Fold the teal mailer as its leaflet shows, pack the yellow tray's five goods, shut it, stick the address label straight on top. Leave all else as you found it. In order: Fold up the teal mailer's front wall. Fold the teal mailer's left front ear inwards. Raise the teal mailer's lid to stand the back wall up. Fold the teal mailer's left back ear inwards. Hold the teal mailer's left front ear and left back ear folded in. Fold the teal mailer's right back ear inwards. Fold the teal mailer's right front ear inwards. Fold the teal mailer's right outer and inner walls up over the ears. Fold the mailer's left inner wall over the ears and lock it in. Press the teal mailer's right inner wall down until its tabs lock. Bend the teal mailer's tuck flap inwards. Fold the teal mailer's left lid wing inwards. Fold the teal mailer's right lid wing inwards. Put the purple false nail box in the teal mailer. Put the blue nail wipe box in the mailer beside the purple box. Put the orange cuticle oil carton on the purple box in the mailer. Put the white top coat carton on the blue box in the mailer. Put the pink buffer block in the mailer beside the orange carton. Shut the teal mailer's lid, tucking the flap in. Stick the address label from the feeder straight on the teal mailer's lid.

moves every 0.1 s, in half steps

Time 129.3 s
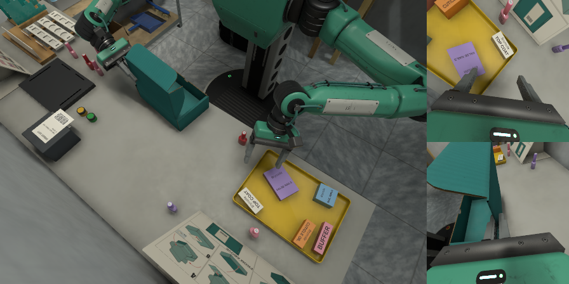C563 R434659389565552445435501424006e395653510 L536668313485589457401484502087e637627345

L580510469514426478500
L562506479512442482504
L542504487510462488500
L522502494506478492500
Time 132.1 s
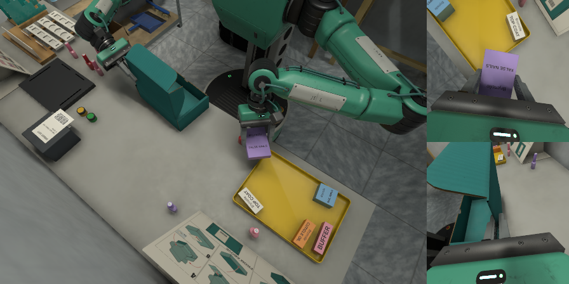C563 R434659389565552445435501424006e395654510 L528665334503592462400500493068e619627335

L396492622502554500500
L398494620502552500500
Re502502498 L398494620502558500500e376476482
L402498614500568500500e388468490
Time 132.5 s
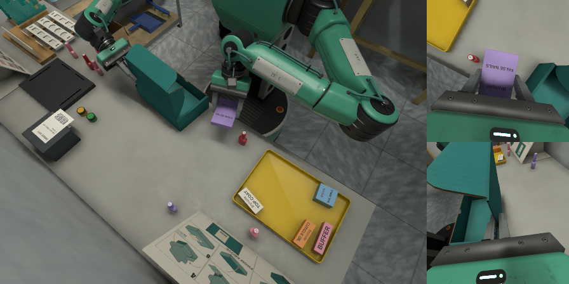C563 R434659389565552445435501424006e395654510 L505664360487593465407501536068e592624329

L404502605500568502500e394484498
L404506595502560502500
L407508581502542500500
L407508569500520500500
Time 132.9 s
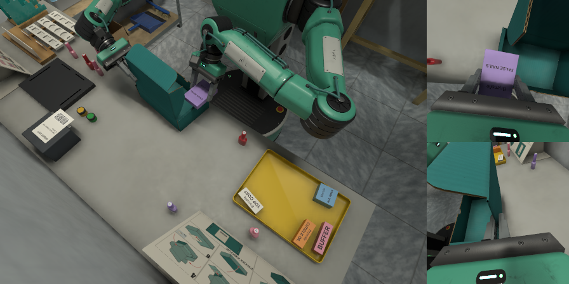C563 R434659389565552445435501424006e395654510 L484666380475593473427501569068e567623330

L409508561500506502500
L409508559e391500534
L411508557e397496540
L413506555
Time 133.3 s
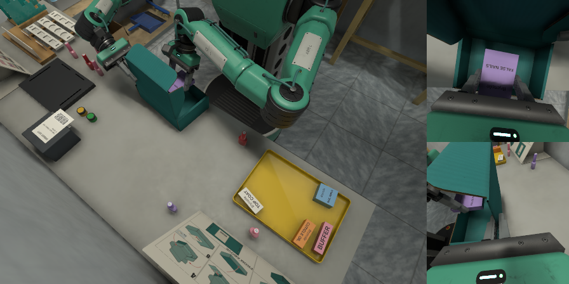C563 R434659389565552445435501424006e395654510 L464668393474593473428501570068e542622338

L425506547
L447502533
R502500500502500502500 L470502518
L490500506
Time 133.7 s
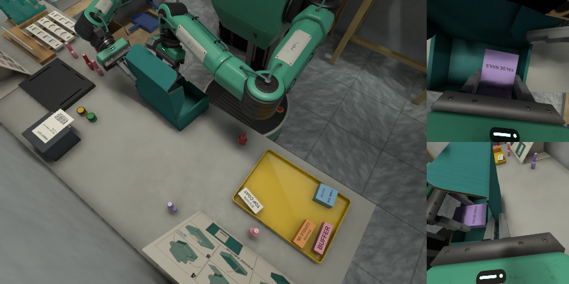C563 R433659389565553445435501424006e395654509 L453669399474593473428500570068e529623345

hold
hold
L502498500
L500512498
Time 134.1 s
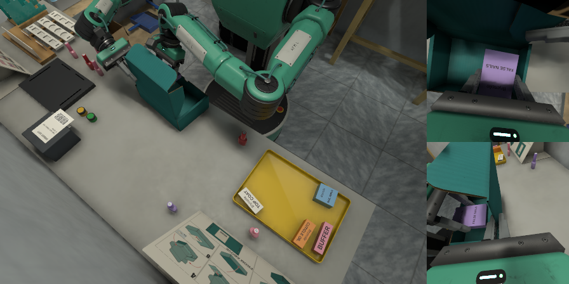C563 R433659389565553445435501424006e395654509 L453669399474593473428500570068e529623345

L496540492
L492562488
L492570490
L494564492e504534500
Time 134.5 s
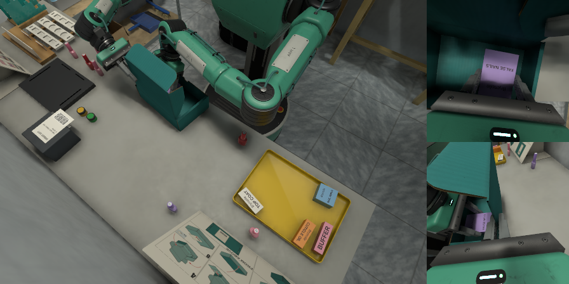C563 R433659389565553446435501424006e395654509 L451683397474593473428500570068e530631345

L498550496e504524500
L502532500500500500514e502516500
L504514500500500500509
hold
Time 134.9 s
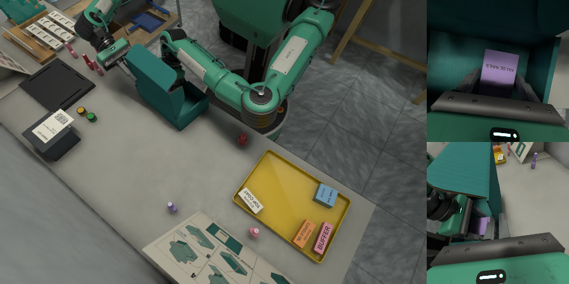C563 R433659389565553446435501424006e395654510 L451689397474593473428500570077e530634345

L502498500
L502482502
L502450500
L506422502
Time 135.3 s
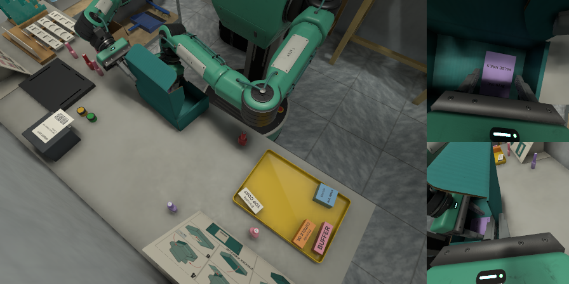C563 R433659389565553446435501424006e395654509 L451682397474593473428500570077e530632345

L512408508e500450496
L528418504e510456492
Re500494498 L550444485e538472477
L577472459e573490459
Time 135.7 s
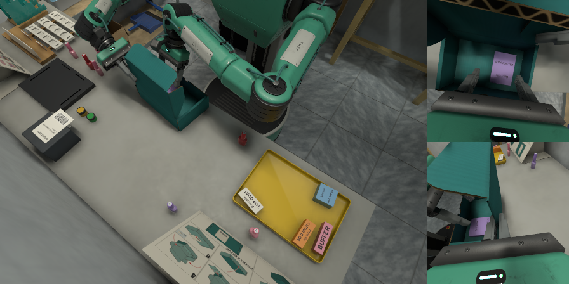C563 R433659389565553445435501424006e395653510 L459667395474593473428500570077e534623342

Re500504496 L601488440e607500448
L617494428e635500446
L623494424e649506454
L623492420500498500500e665506465
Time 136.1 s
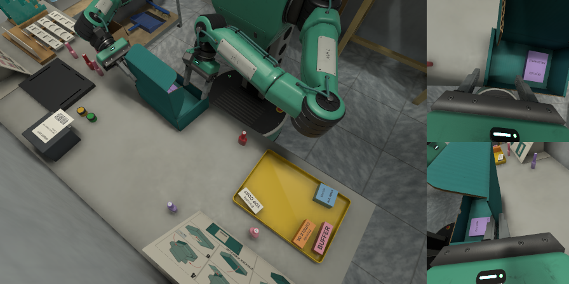C563 R433659389565553446436501424006e395654509 L485665379473593473428500570077e562623331

L625498412500494500500e680506479
L628502404500492498500e690510497
L628502398500490498500e696506519
L628502396500490498500
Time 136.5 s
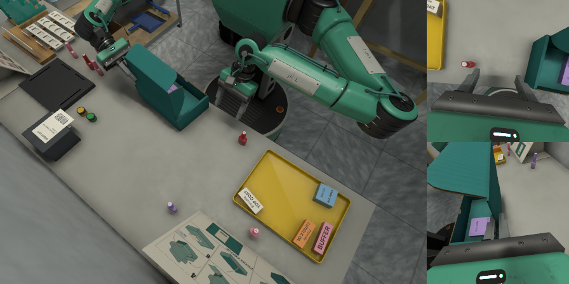C563 R433659389565553446435501424006e395653510 L512666358475593472424499565077e604624331

L626502396500490498500
L624502396500490500500
L624502398498488500500
L626502398498488498500
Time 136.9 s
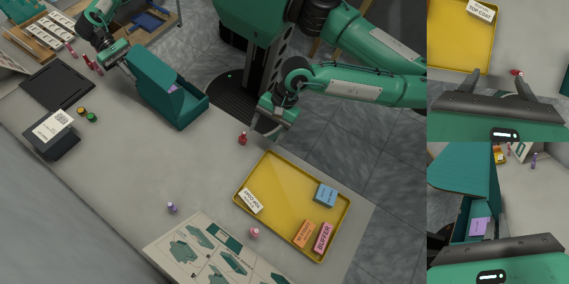C563 R434659389565553445435501424006e395654510 L540667334478593470419500559077e642625348

L624500398500490498500
L624500396500490500500
L624502398498488500500
L618500402498488500500e547500555
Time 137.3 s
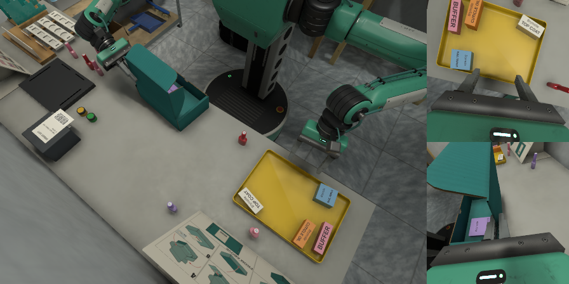C563 R434659389565553446435501424006e395654510 L568667311480593468415500552077e662623367

L603500414500492500500e529502538
L581500433500494500500e518500524
L555500455498494498500e508500510
L528498476
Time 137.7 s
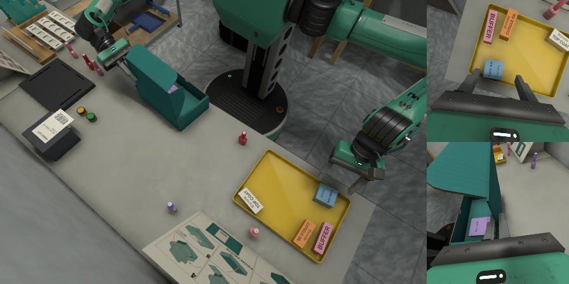C563 R434659389565553446435501424006e395654509 L584668298482593468413500548077e667623374

L510498492
hold
hold
hold
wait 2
